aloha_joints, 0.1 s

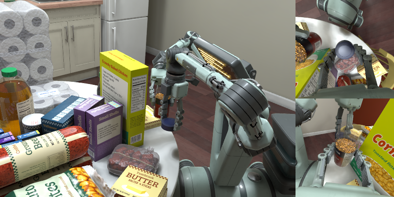R joints 137 68 -123 134 -15 34 -61, 367 -18 174, 0 93 -36, 100 0 0, 59. L joints -33 141 72 122 137 -87 110, 345 97 155, 0 0 -100, -58 82 0, 60. Torso joints 164. Camera 485 997 700, -5 -89 -45, -100 3 6
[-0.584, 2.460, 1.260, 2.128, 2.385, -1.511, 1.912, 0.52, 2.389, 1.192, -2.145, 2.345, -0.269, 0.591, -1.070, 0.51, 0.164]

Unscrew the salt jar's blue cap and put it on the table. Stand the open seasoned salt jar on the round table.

[-0.644, 2.453, 1.213, 2.225, 2.293, -1.406, 1.923, 0.45, 2.390, 1.194, -2.144, 2.346, -0.268, 0.593, -1.071, 0.44, 0.164]
